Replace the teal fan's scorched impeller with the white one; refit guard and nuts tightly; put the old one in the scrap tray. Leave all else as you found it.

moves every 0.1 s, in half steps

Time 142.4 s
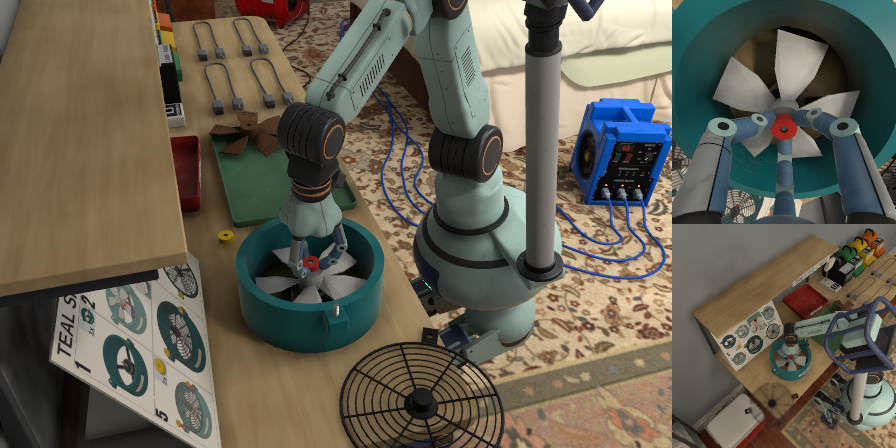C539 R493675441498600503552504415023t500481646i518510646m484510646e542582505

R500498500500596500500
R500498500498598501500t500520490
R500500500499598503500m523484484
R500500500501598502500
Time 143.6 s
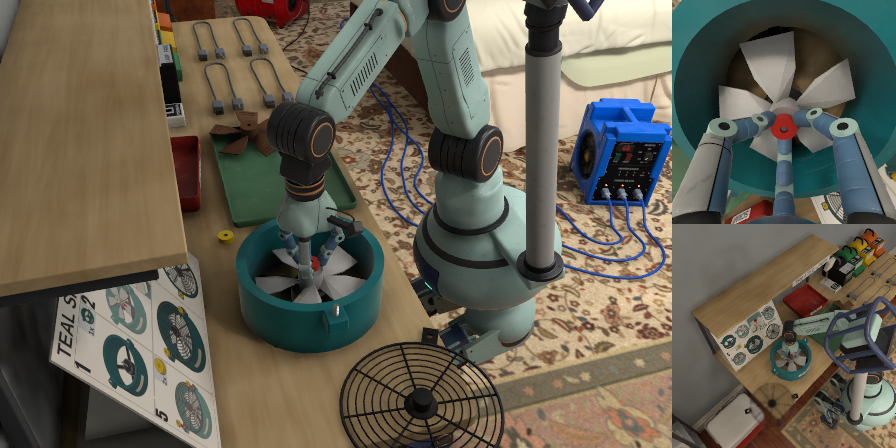C539 R493675441504600502409504460022t500481646i517510646m484510646e541582505

R500498500498550501500
R500498500500550500500i476488485m523483484
R499500498500552500500
R499498498501550502500
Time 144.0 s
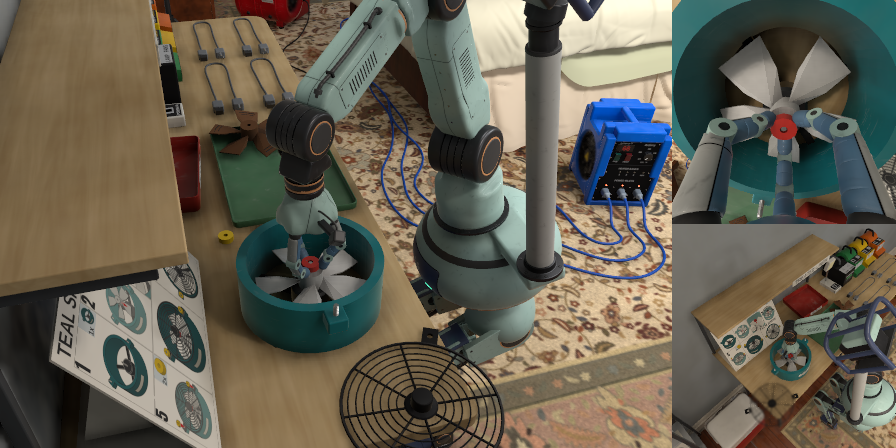C539 R493675441504600500400504496022t500481646i517510645m484510646e541582505

R502498499501550502500
R502500499498550501500
R499498498498552501500
R499498498500552500500i475488485m521481484
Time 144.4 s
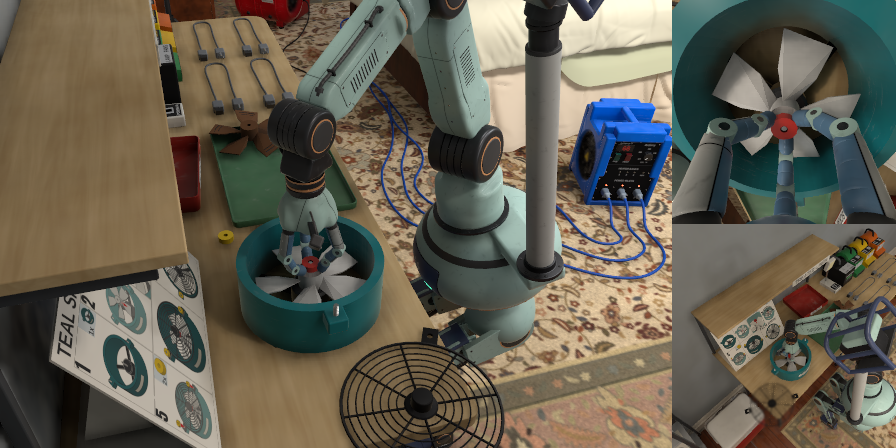C539 R493675441504600498408504538022t500481646i518509645m486512646e541582506

R499498498500552500500
R499498498501550502500i474490485m519479485
R501498497499548503500
R499498498498538501500i473492485m518477485
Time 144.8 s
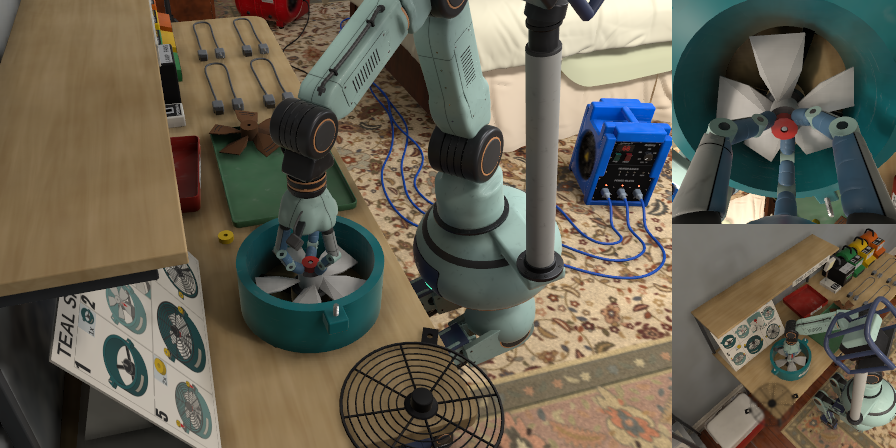C539 R493675441503600497427504568022t500482646i519507645m487514645e542582507

R499498498500526500500
R499498498500520500500m517475484
R500500500500492500500i472494484m516474484
hold
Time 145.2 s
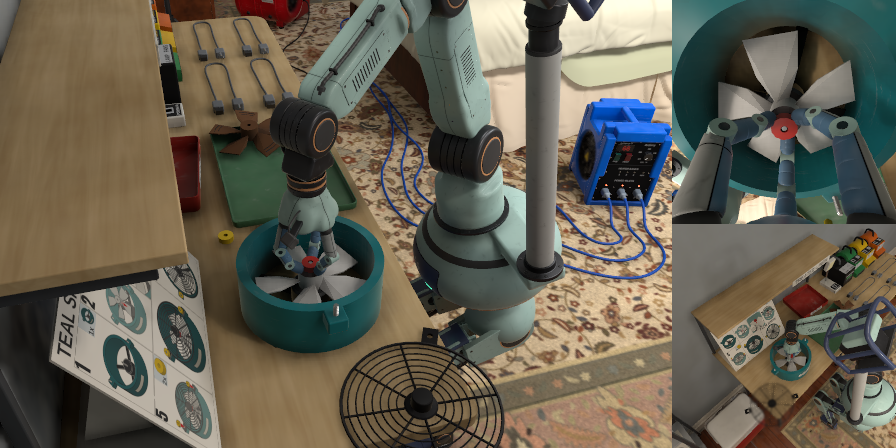C539 R493675441503600497430504572022t500481646i519507645m487513645e542581507

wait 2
Ri473494485m516474483
Rt500510495i486496494m510487493
Rt500501500i500499500m501500500
Rt500498500i502501500m498501500
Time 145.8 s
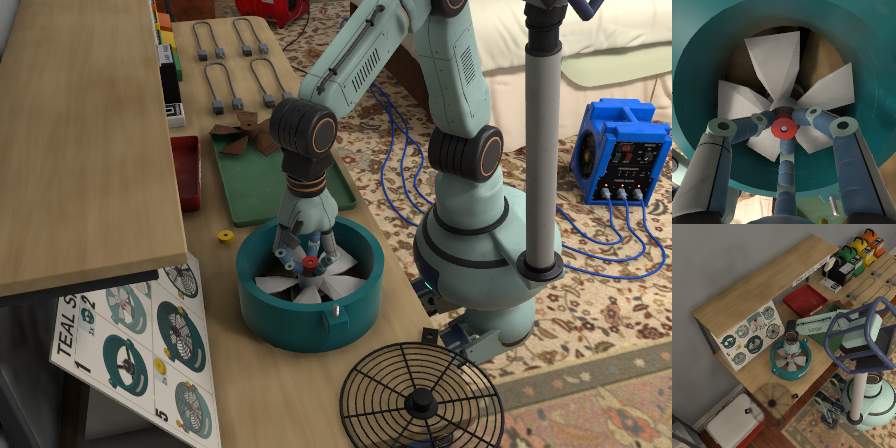C539 R493675441503600497428504570025t500480646i520508646m486514646e542581507

Rt500496500i503502500m496501500
Rt500490500i507506500m490503500
Rt500490500i508507500m488502500
Rt500493500i505505500m491501500
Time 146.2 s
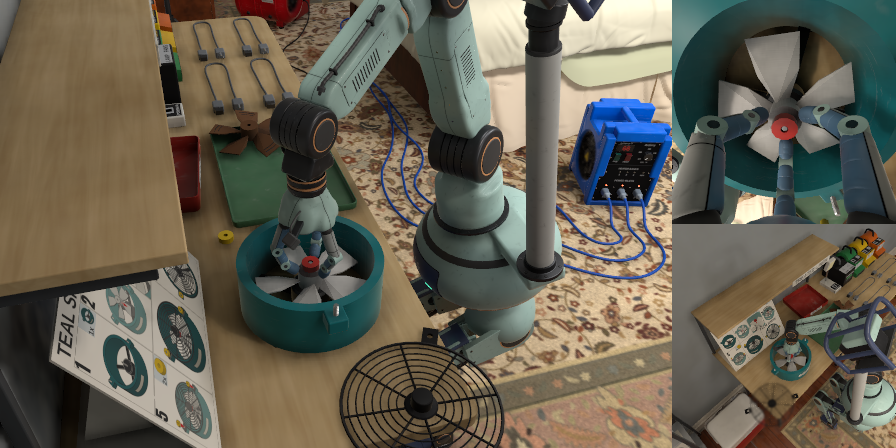C539 R493675441503600497429504570043t500470646i526514646m476516646e542581507

Rt500498500i501502501m496500501
R501484497
R503454494
R516430479498488501500m500499500
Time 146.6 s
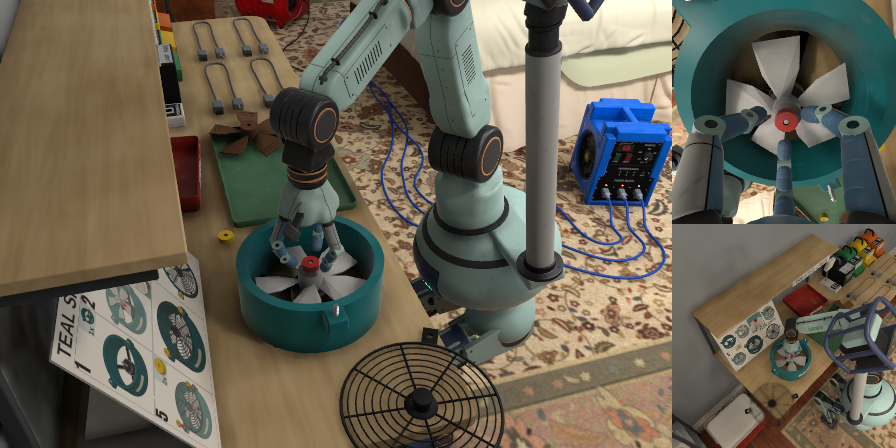C539 R494669440503600497428504569045t500470646i526515647m474516647e543581507

R533418457498464501500
R553432432500444500500
R566464412500432500500
R574486398500420500500
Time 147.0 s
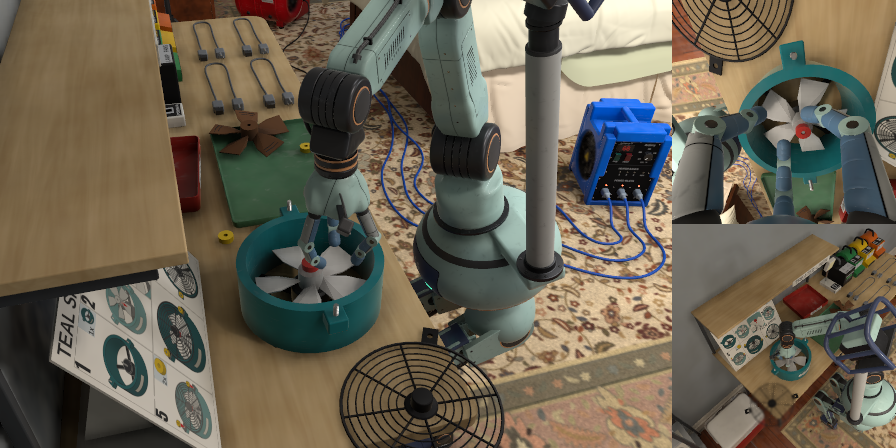C539 R504657427503600498408503539045t500470646i526515647m473515647e544581504

R578498396500414500500
R576502397498414501500
R578502396498412501500
R576510397499414503500
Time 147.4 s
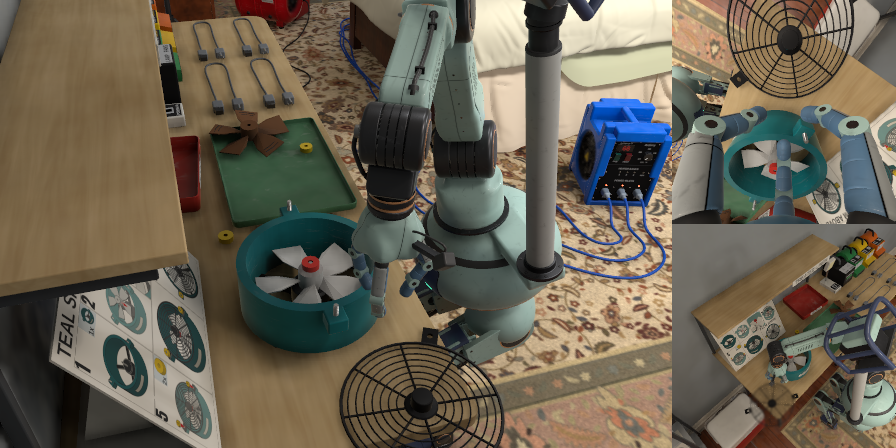C539 R523656402502600500405501468045t500470646i526515647m473515647e543586489

R575528400499420503500
R564554416498432501500
R541582448500450500500
R521590473500468500500
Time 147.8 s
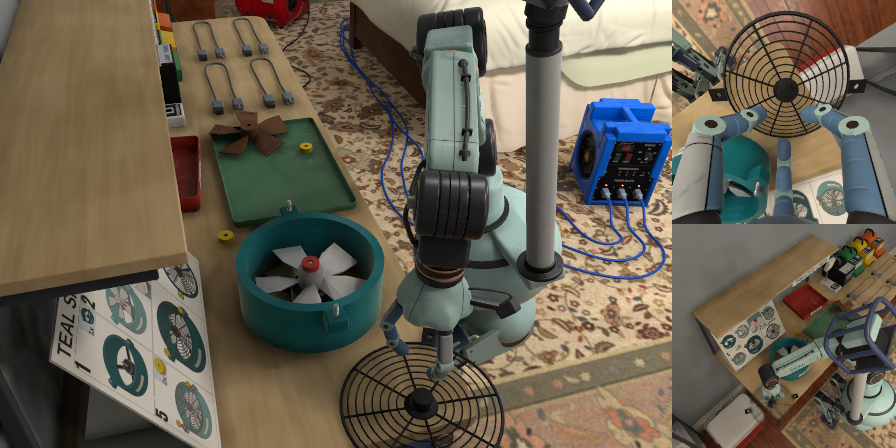C539 R534670387500600501430501429045t500470646i526515647m473515647e546594473

R507578489
R501552497
R498522501497500499500
hold
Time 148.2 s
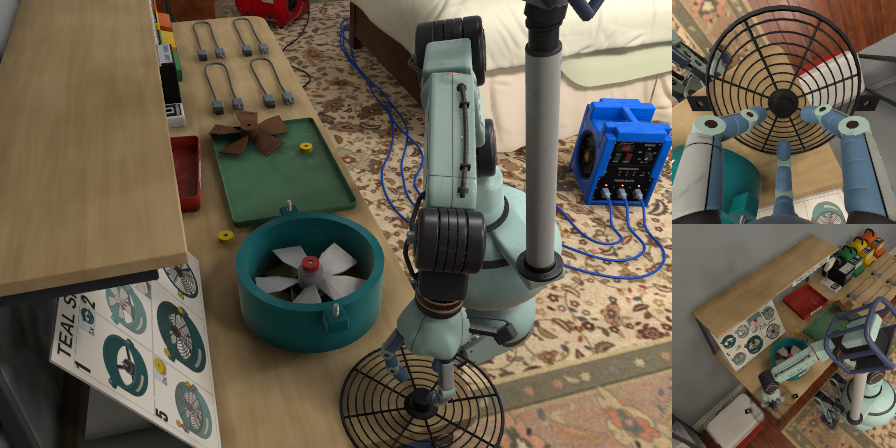C539 R535679386500600500432500427045t500470646i526515647m473515647e546596470

hold
R500516500
R500532500t500504500i497498500m504498500
R500542500t500506498i491495497m509495497
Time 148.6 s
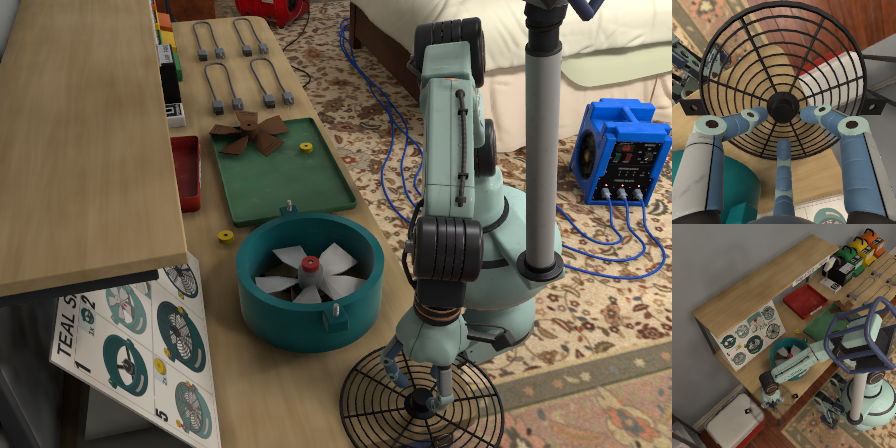C539 R535684386500600500432500427041t500472646i525514647m475514647e545596469

R500544500t500503500i497498500m503498500
R500536500t500507498i489494496m510494496
R500524500t500502501i498499501m501499501
R500514500t500503501i498499501m502499501
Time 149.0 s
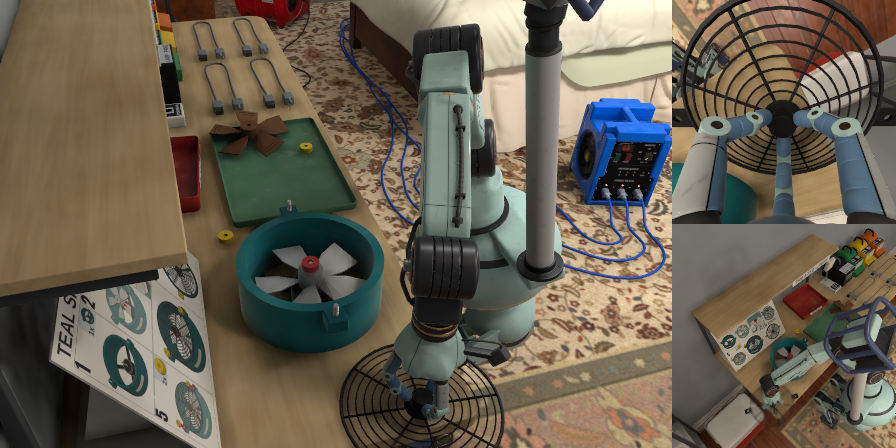C539 R535690386500600500432500427029t500476646i518511646m481511645e545598468

Rt500502499i497498499m503498499
R500502500t500513494i483490490m517491491
Rt500522488i473484481m527485481
Rt500523488i472484480m528484480
Rm527484481
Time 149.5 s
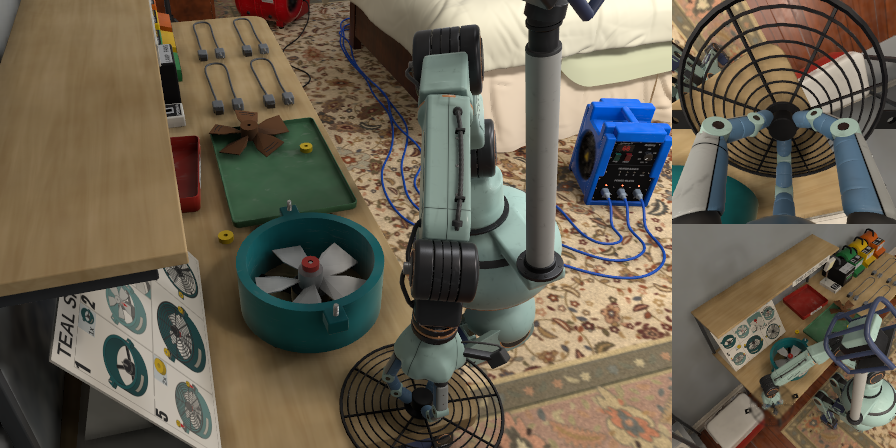C539 R535691386500600500432500427025t500478645i517510645m483510644e545598467

hold
hold
R500478500501500502500
R500454500
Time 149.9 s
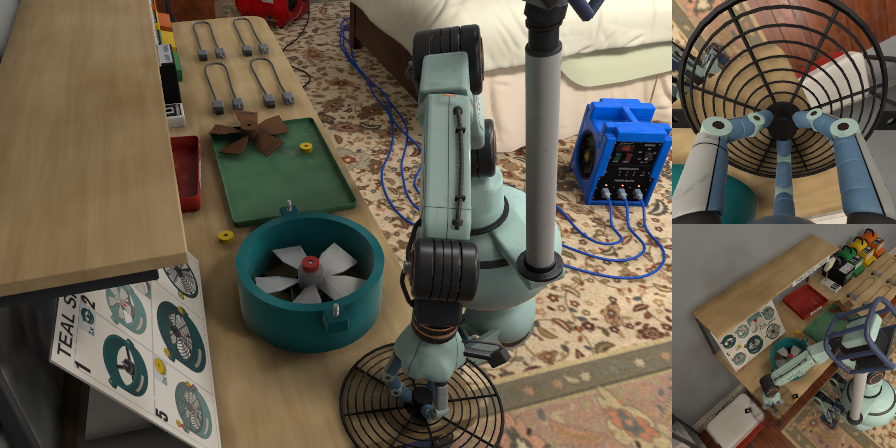C539 R535690386500600500432500427025t500478645i516510645m483510644e545598468

R502434496
R501420495500498500500
R492404495503494501500
R479400503503488501500
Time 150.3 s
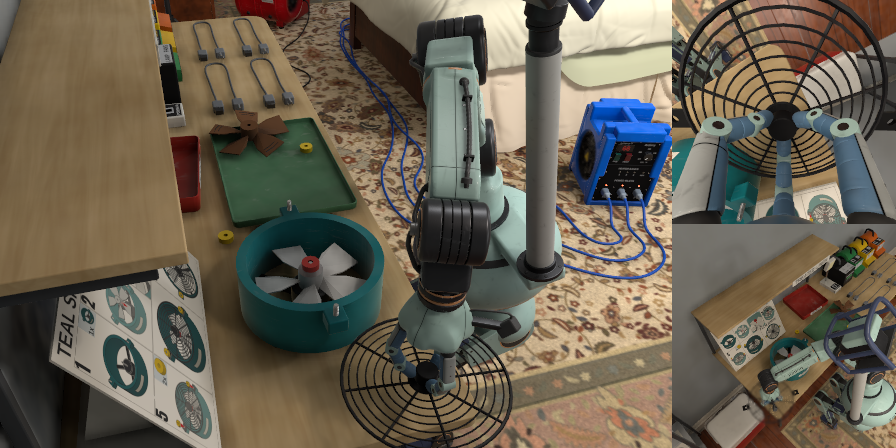C539 R534673385499600501433500425025t500478645i516510645m483510644e546596470

R458406520501482502500
R441418537500478500500
R430438558502476499500
R421452575502474499500
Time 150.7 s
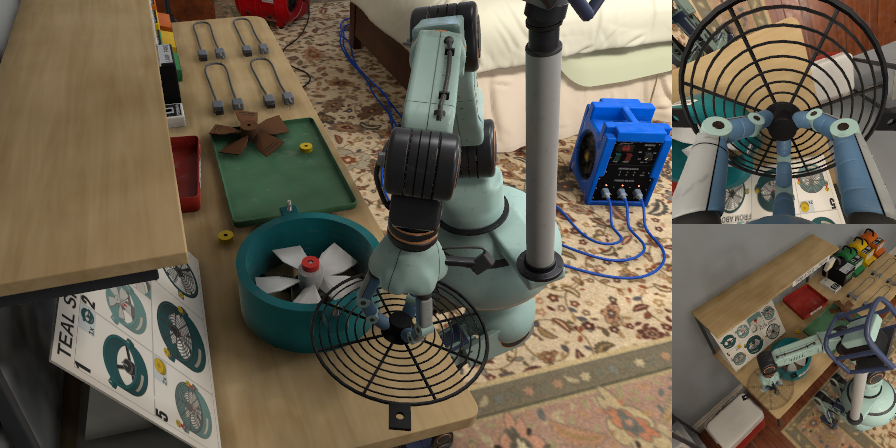C539 R523655393499600501446500416025t500478645i516510645m483510644e544592477

R424470587500474500500
R432484596500476500500
R436492603502476499500
R440500603502478499500
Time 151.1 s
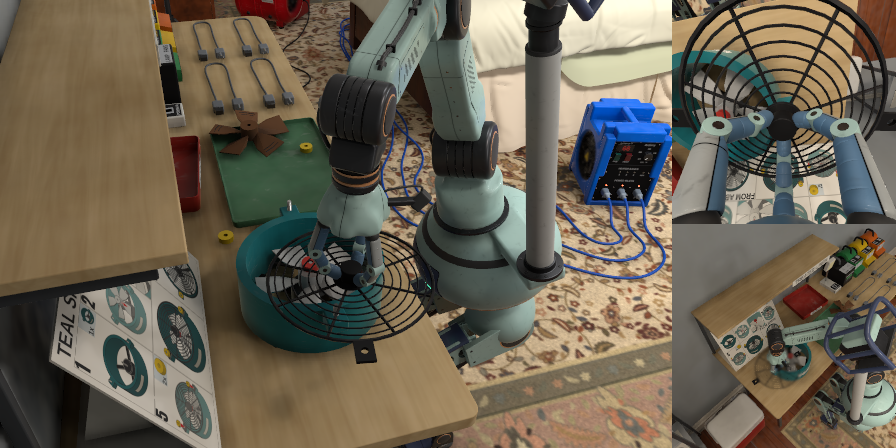C539 R509651410500600500461499408025t500478645i516510645m483510644e541585493

R445508603503478501500
R450514604501480502500
R460520589500486500500
R471526568502492499500
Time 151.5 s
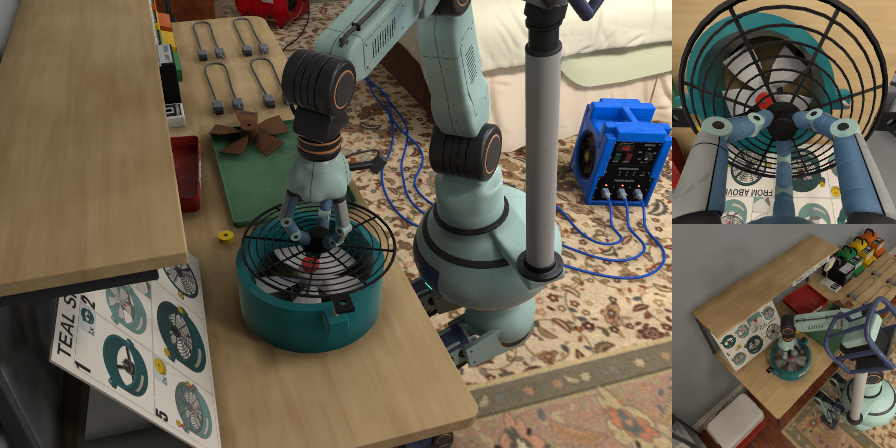C539 R496654435500600499477499403025t500478645i516510645m483510644e544581507

R481532542503496501500
R488532523
R494520510
hold
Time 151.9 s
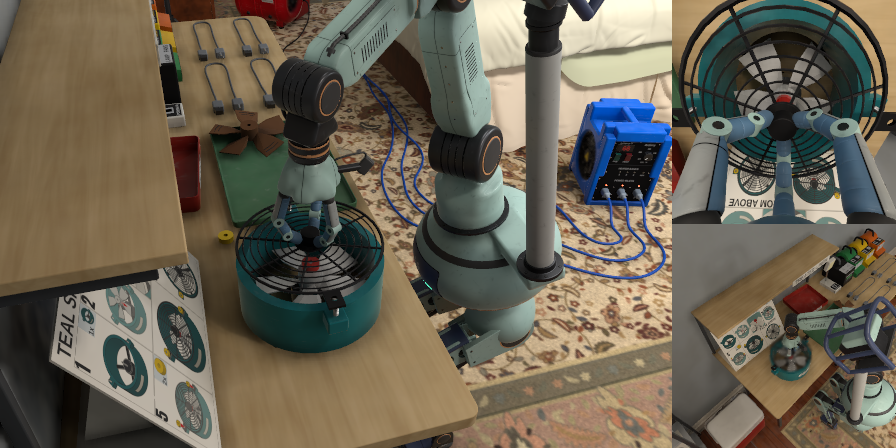C539 R493660441500600500478500402025t500478645i516510645m483510644e545580509

R500498500500500500500
hold
R499500498
R501504497503498501500
R502506496503496501500
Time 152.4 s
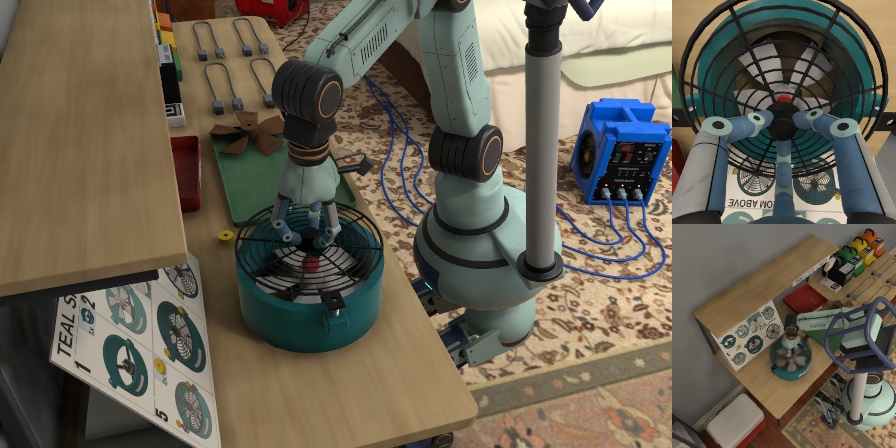C539 R493660441500600501479501402025t500478645i516510645m483510644e544580509

R502508496i474483481
R500510500
R500510500
R500510500
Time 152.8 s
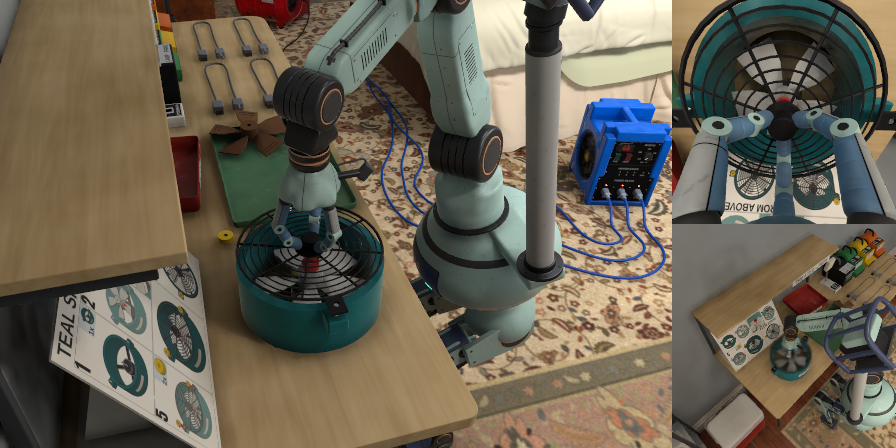C539 R493662440500600501480501402025t500478645i516510645m483510644e544581508

R500508500
R501508502
R501510502
R500510500
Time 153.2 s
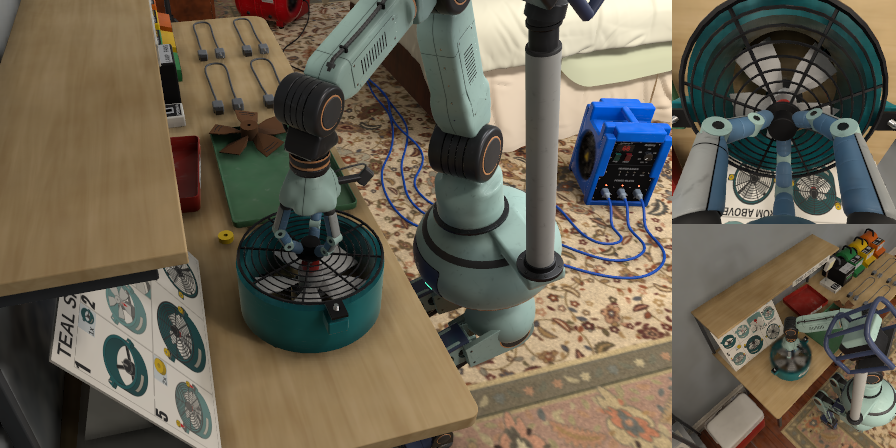C539 R493665441500600501480501402025t500478645i516510645m483510644e544581508

R500508500
R500508500
R500508500
R500508500
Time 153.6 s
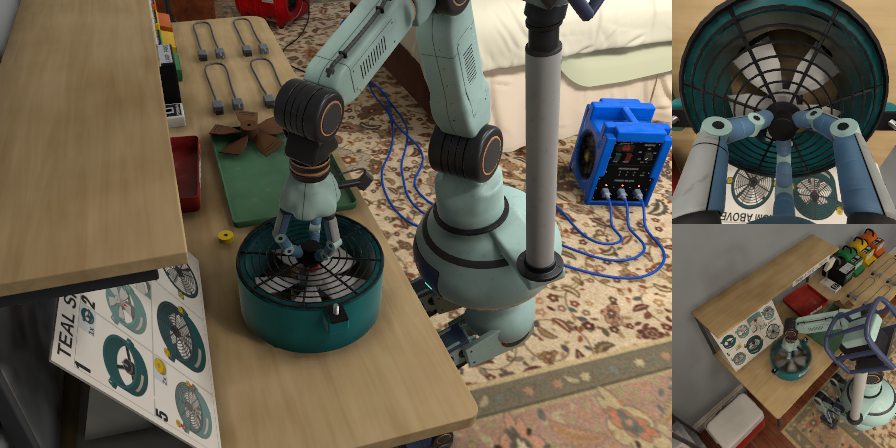C539 R493667441500600501480501402025t500478645i516510644m483510644e543581507

R500506500
hold
R500500500
hold
R500500500
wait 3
Rt500520490i476485484m525486484
Rt500509496i488493494m512493494
Rt500499500i500500501m499500500
Rt500497500i502501500m498501500
Rt500496500i504502500m497502500
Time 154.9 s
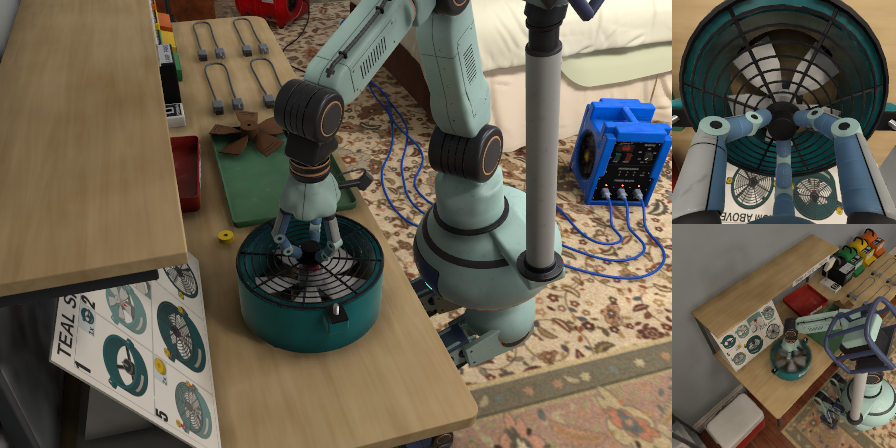C539 R493667441500600501480501402030t500475645i518511645m480511645e543581507

R500502500t500497500m497502500
hold
Ri504502501m497502501
Rt500498501i505503501m497502501
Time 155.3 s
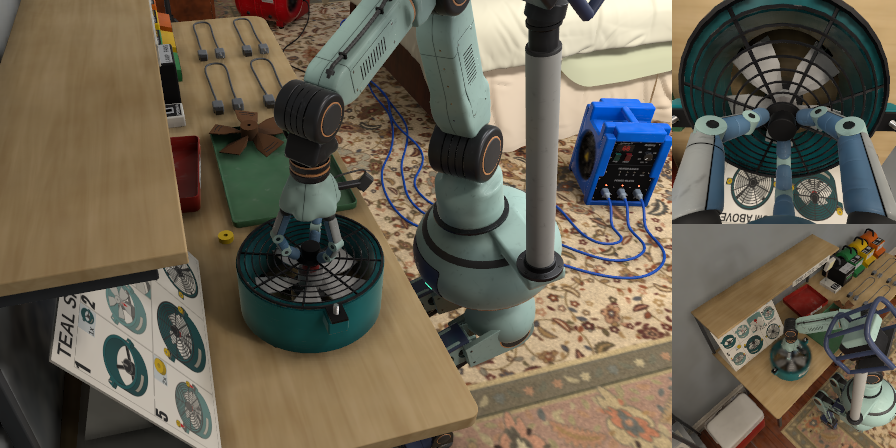C539 R493667441500600501480501402035t500473645i521512645m478512645e543581507

R500480507m496502501
R499452514t500497501i503502501m497502501
R497446546502496499500i502501501
R495462582502492499500
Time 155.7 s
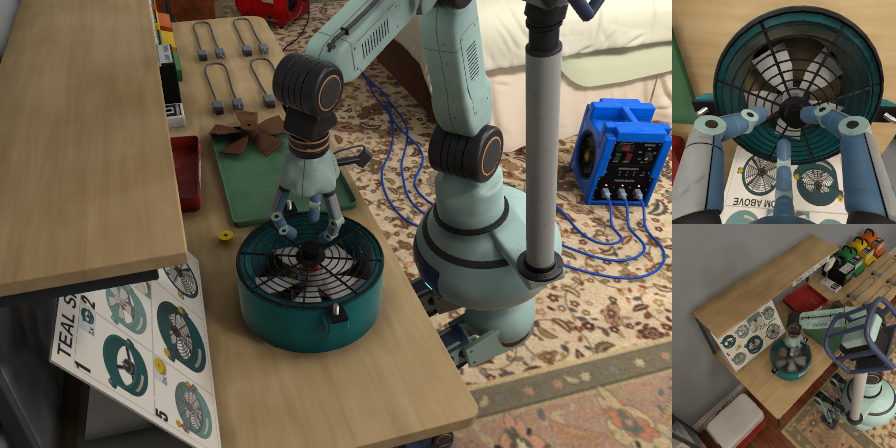C539 R493658447500600501482501402044t500470646i526515646m474515646e546579511

R494478608500490500500
R495490621500486500500
R495500621502482499500
R492502621502480499500
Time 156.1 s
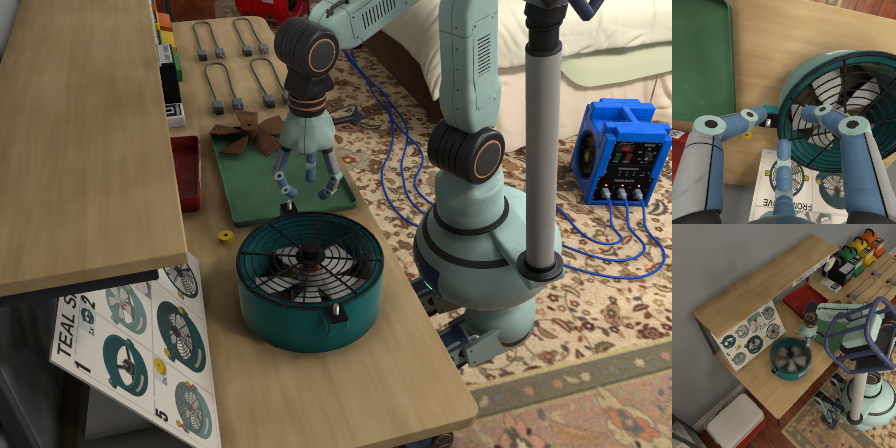C539 R492657470500600500492500400044t500470646i526515647m474515646e558576523

R492500621502478499500
R495500621503476498500
R493500622504476500500
R493500625503476501500
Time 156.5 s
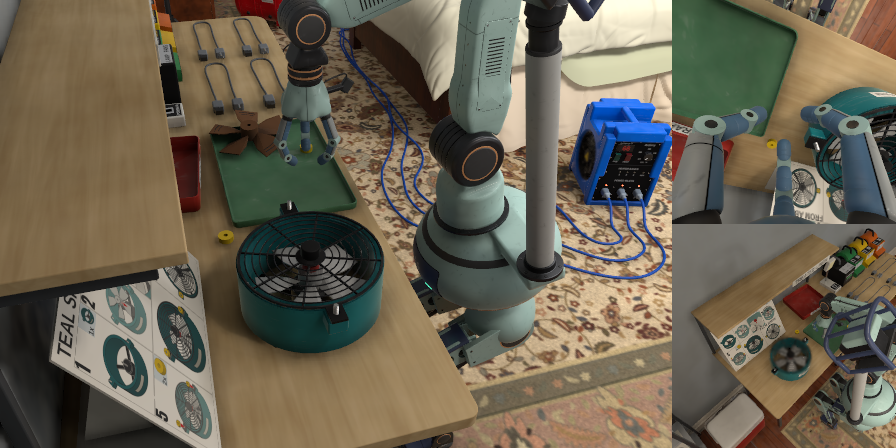C539 R490656497500600500509500400044t500470646i526515647m474515646e571575524

R493500622502476499500
R493502622502476499500
R493502622503476501500
R494500624503476501500
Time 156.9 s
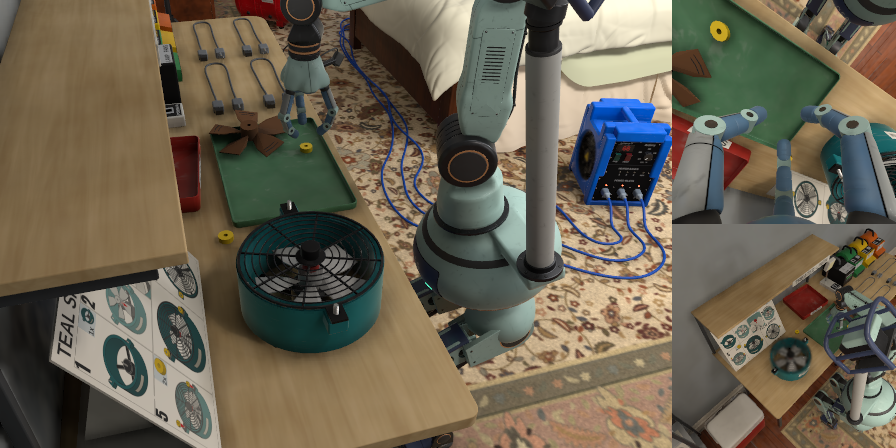C539 R489657523499600499527499404044t500470646i526515647m474515646e574576515

R493500625503476498500
R492504623503478498500
R492522616503482501500
R494544608503484501500
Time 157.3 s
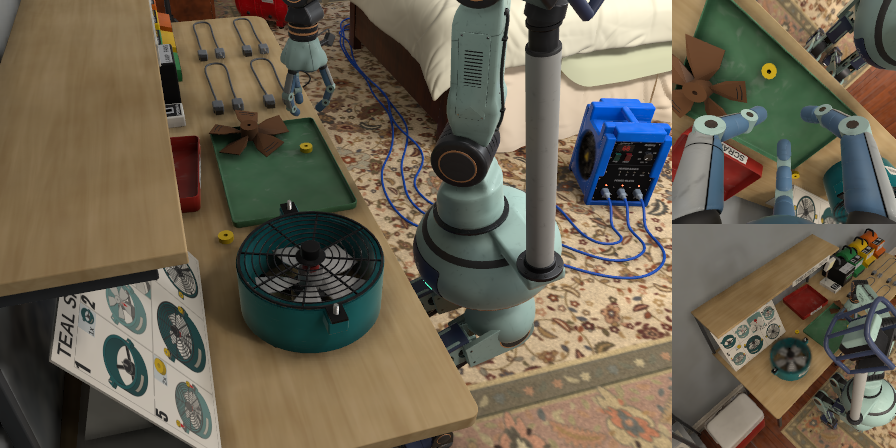C539 R487659552499600499543500410044t500470646i526515647m474515646e563576511

R495568582502488499500
R496590549502492499500
R499588522
R500574507
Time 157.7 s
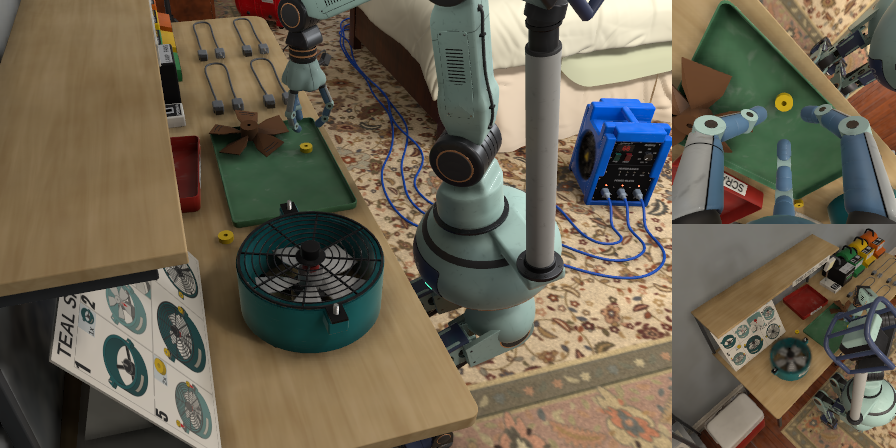C539 R486675562500600499547499412044t500470646i526515647m474515646e552578516

R500544500
hold
hold
R500516500
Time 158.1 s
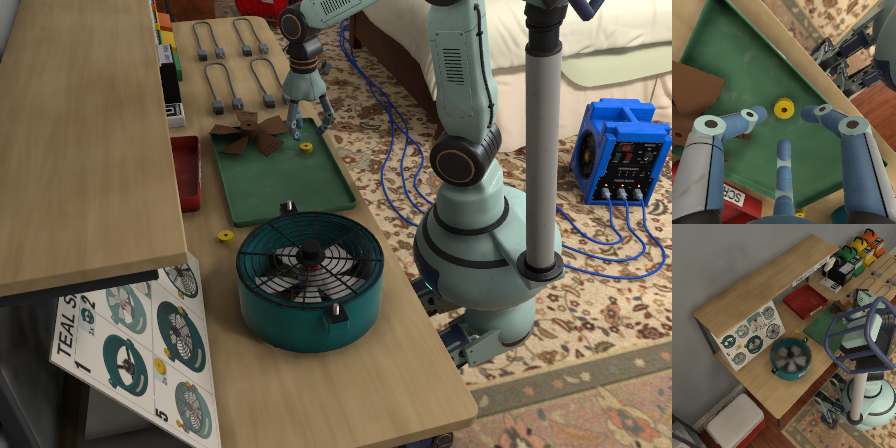C539 R487681562500600500547500412044t500470646i526515647m474515646e550578517

R500532500t500505500i496498500m504498500
R499542498
R499542498t500501500i499500500m501500500
R500534500t500503499i494497498m505497498
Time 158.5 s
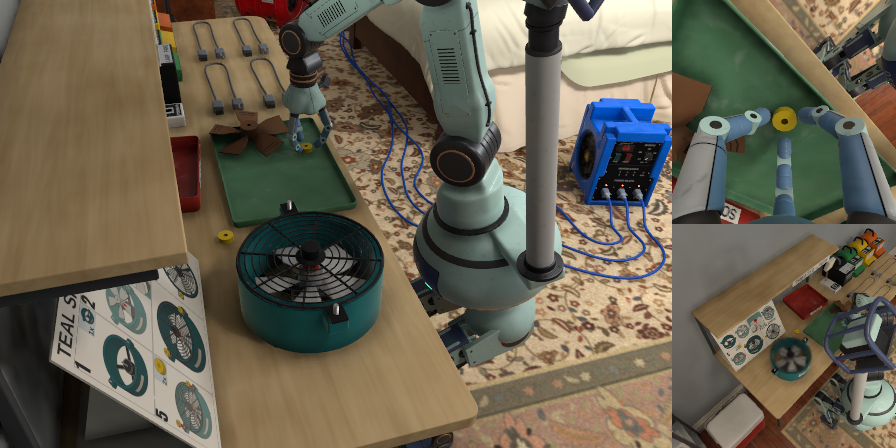C539 R486690561500600500547500412038t500473646i523514647m477514646e547579520

R502526499t500504500i496498500m503498500
R500514500
R500504500t500503501i497498501m502499501
Ri500499500m501499500
